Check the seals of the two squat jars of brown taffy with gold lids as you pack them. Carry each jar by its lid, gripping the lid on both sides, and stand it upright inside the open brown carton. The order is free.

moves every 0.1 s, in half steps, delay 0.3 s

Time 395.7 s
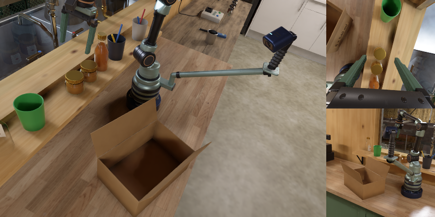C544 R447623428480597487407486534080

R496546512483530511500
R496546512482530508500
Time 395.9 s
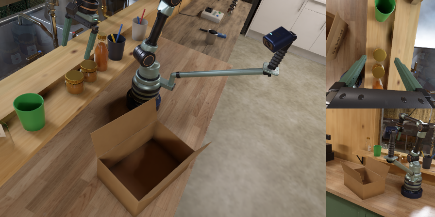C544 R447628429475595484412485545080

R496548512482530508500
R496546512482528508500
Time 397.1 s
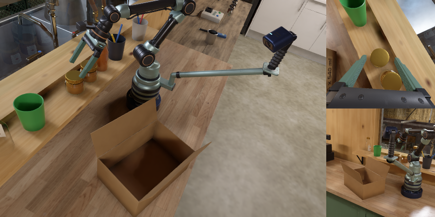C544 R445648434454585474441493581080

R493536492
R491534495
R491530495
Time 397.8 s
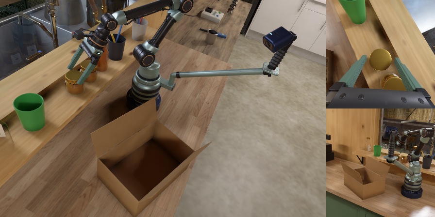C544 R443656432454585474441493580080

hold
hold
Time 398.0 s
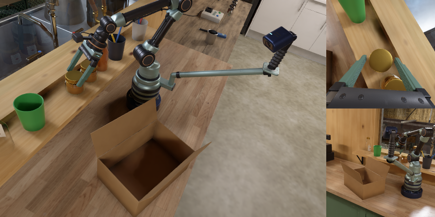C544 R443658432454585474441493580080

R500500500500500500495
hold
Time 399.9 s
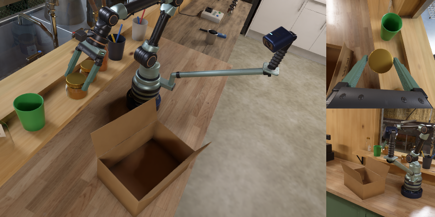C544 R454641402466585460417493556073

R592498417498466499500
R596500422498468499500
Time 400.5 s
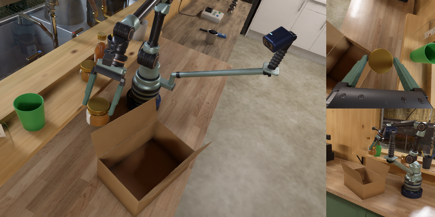C544 R479641375482585451403493523073

R599552458498474499500
R594562464500476500500
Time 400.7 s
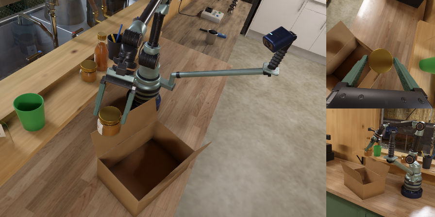C544 R490643368487585449401493513073

R579568474500480500500
R567566481500484500500
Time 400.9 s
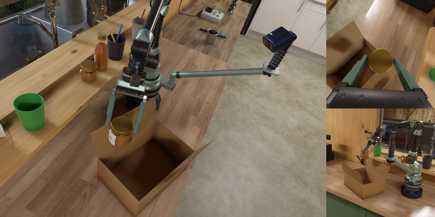C544 R500648363492585447400493503073

R549552490500488500500
R531534494500492500500
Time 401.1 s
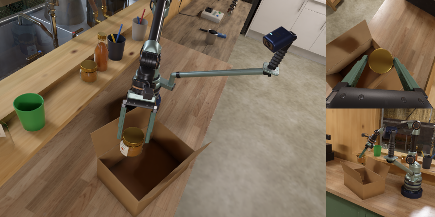C544 R508655360497585447400493495073

R517516498
R507504499
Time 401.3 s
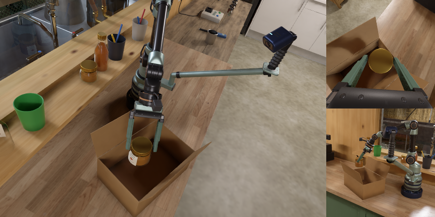C544 R514662358499585447401493490073

hold
hold
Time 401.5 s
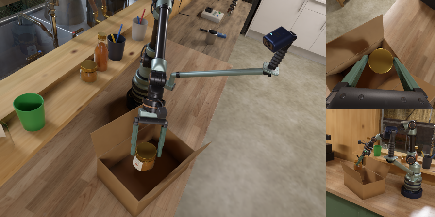C544 R517665357501585448401493487073

R500516500
R500538500
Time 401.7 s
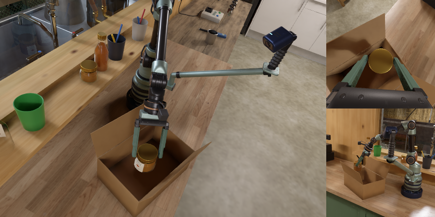C544 R518665357501585447401493487073

R499566502
R499584502
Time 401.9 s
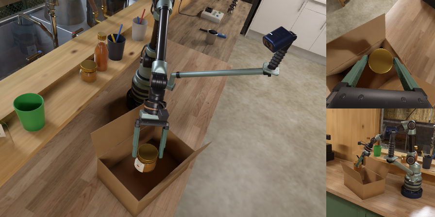C544 R518666357501585447401493487073

R499598502
R499602502
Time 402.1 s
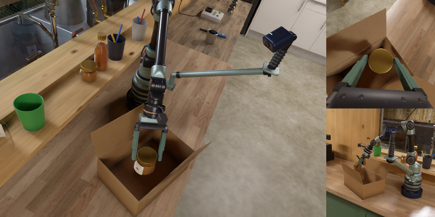C544 R518673357501585447401493487073

R500586500
R499570502500500500500
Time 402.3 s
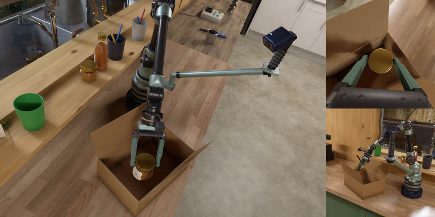C544 R518683357501585447401493487073

R500548500
R501534503
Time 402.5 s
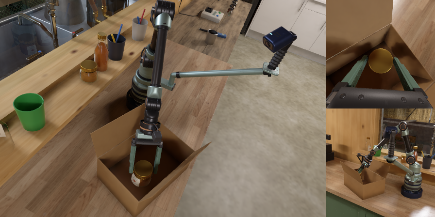C544 R517693357501585447401493487073

R500520500
R500514500
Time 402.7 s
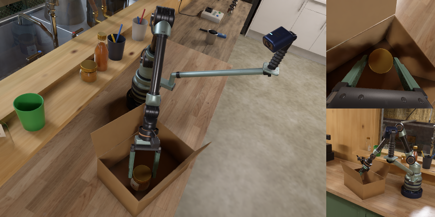C544 R517699357501585447401493487073

R500508500
hold
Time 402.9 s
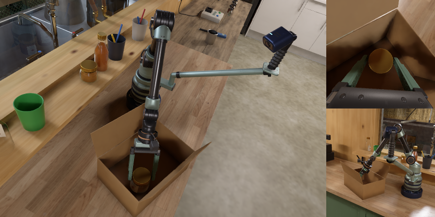C544 R518702357501585447401493487073

hold
R501504503500500500510
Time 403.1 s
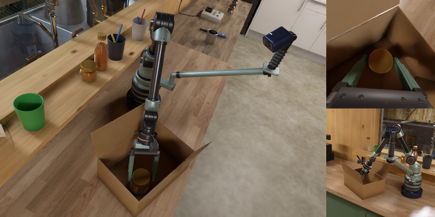C544 R517703357501585447401493487073

hold
hold
hold
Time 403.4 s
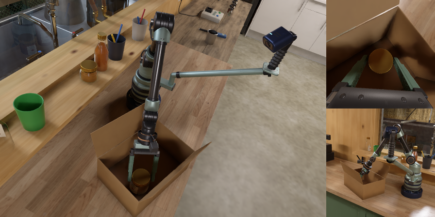C544 R517703357501585447401493487078

hold
hold
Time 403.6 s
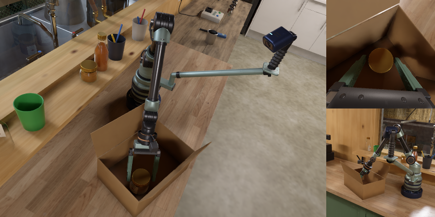C544 R517703357501585447401493487080

R500482504
R500462509
R495436513
R486420518502502501500
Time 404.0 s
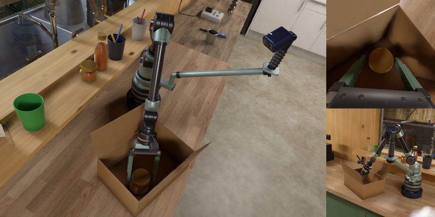C544 R517702358501585447401493487080

R470408518504506500500
R457406518506508501500
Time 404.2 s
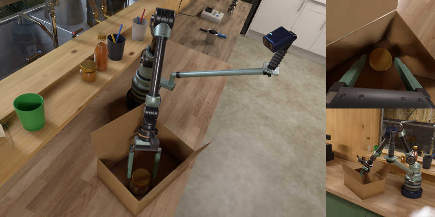C544 R517696359501585447401493487080

R449406518506510501500
R443408522506512501500
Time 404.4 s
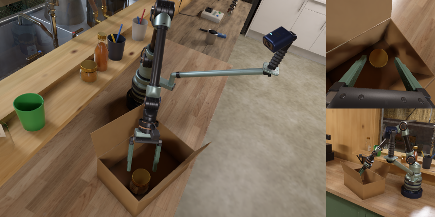C544 R515686361499585448401493489080

R436416527508512502500
R429420532508514502500
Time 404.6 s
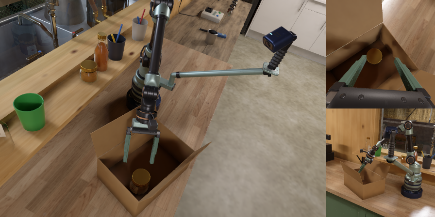C544 R510676363497586450401492492080

R423430538510516503500
R419438545511516501500
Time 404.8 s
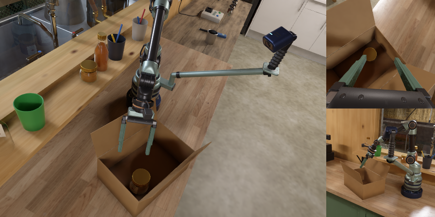C544 R503667366495588452400492497080

R415446554511518501500
R414456560511520501500
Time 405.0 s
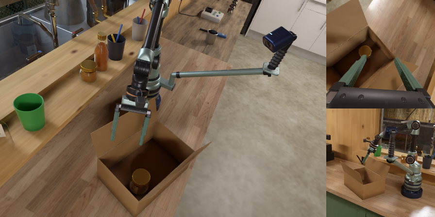C544 R496659370492589455400491502080

R412466568513520500500
R412474576514522499500
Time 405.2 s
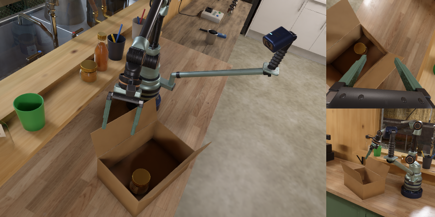C544 R488653375489591459401491508080

R416484582514522499500
R419488588513524498500
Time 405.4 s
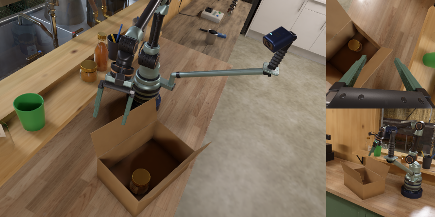C544 R480649382486592464401491514080

R428492593514524496500
R433494600514524494500
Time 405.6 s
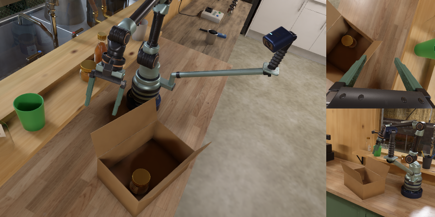C544 R472647391484594470403491522080

R439496606514524494500
R446496610513524493500
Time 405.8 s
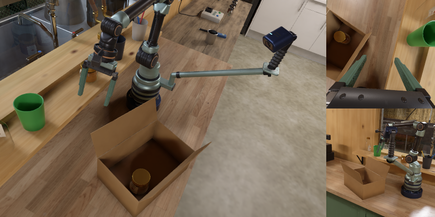C544 R465646400483595476405491530080

R455496610512526490500
R465494613513526489500
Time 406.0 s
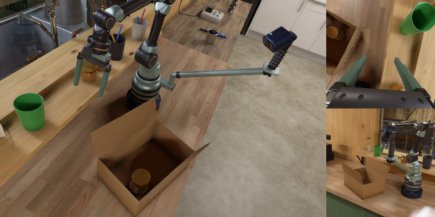C544 R459645410484597482408492537080

R474496617511526488500
R483498618511526488500
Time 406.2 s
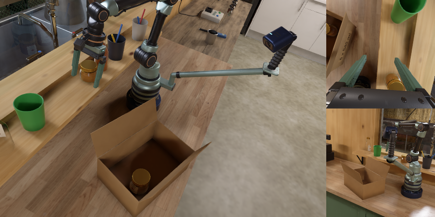C544 R455645421485598487411493545080

R491504606508526489500
R499510592507522488500
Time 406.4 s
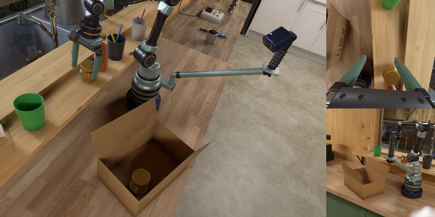C544 R453644433488599492415494553080

R501518566505516491500
R502520539503510495500
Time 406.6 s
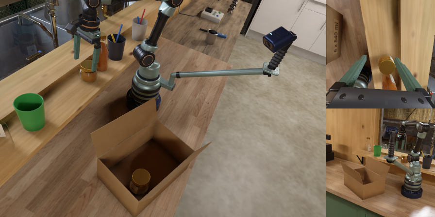C544 R452644443492600496421496561080

R501514519
hold
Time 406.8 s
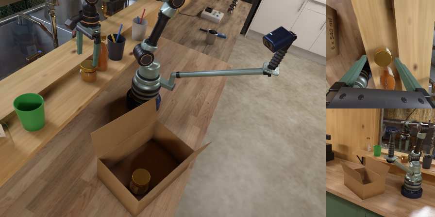C544 R453646451496600498424498565080

R499502502
hold
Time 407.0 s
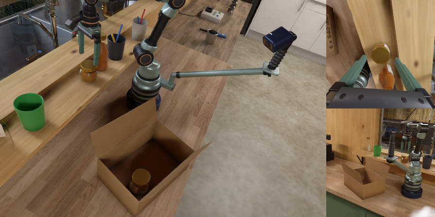C544 R453647453496600499426498567080

hold
hold
R500514500
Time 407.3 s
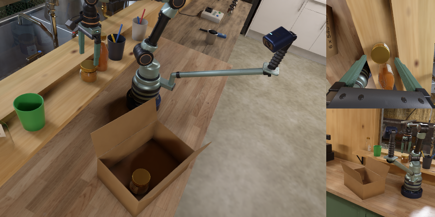C544 R453648453496600499426498567080

R500528500
R500536500
R500536500
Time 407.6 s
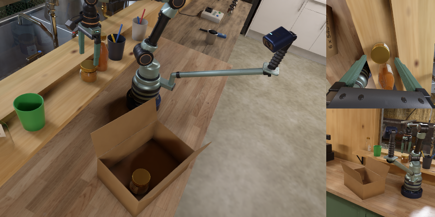C544 R453649453497600499426498567080

R500532500
R500526500
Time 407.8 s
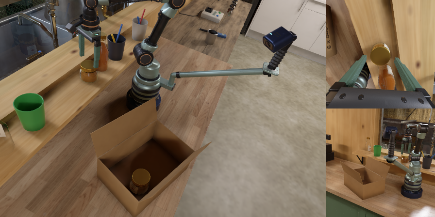C544 R453652453497600499426498567080

R500520500
R498514499
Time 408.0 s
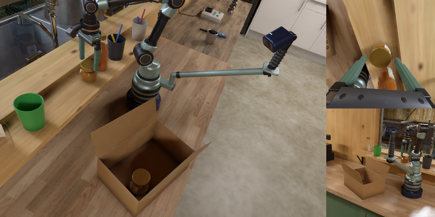C544 R453656453497600499426498567080

hold
hold
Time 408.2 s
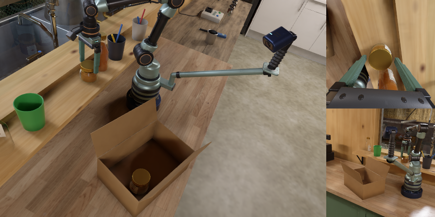C544 R453658453497600499426498567080

R500500500500500500495
hold
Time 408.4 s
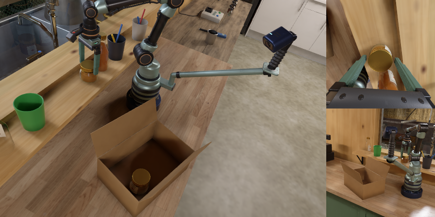C544 R453659453497600499426498567080

hold
hold
R500500500500500500495
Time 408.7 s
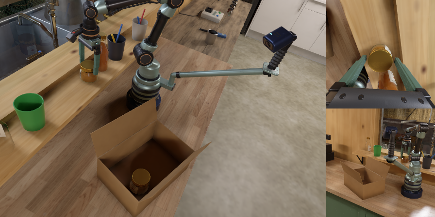C544 R453659453497600499426498567080

hold
hold
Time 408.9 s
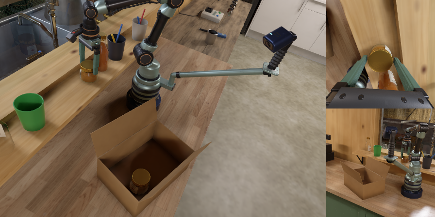C544 R453659453497600499426498567075

hold
R501484494500498500495
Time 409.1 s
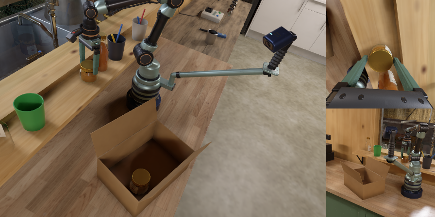C544 R453659453497600499426498567073

R502472483500492500500
R506466458500482500500
R512466434500472500500
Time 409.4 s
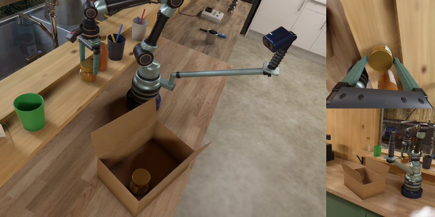C544 R453658453497600499425498566073

R520466420500466500500
R527468415500464500500
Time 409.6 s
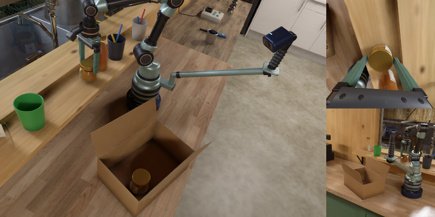C544 R454655449497600499422498562073

R534472414500462500500
R541472415499462502500
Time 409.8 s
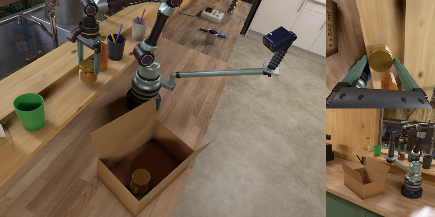C544 R455652441497600499415498552073

R549472417499462502500
R555474418500464500500
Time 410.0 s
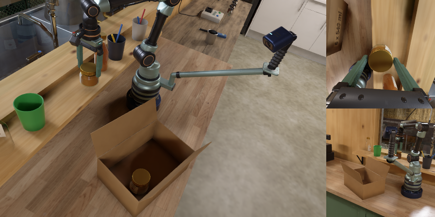C544 R459649432498600498408498540073

R562474422500464500500
R566474426500462500500
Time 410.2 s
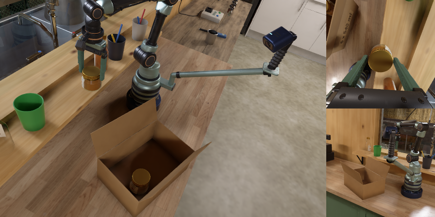C544 R463646423497600497404498527073

R572474429500462500500
R578476435500462500500
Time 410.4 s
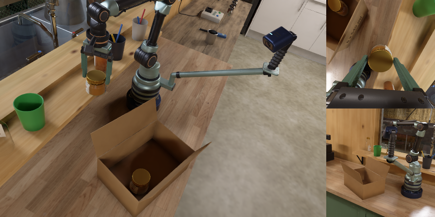C544 R470644415498600498401498515073

R585478439499462502500
R589484443500462500500
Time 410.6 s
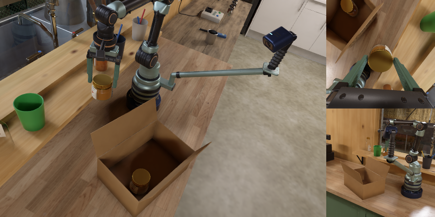C544 R477641408498600497400499501073

R593496450500464500500
R595512458500464500500
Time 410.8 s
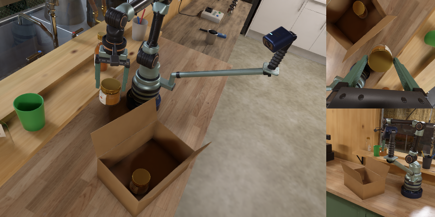C544 R485639401499600497401498487073

R593532466498466499500
R592550472500468500500
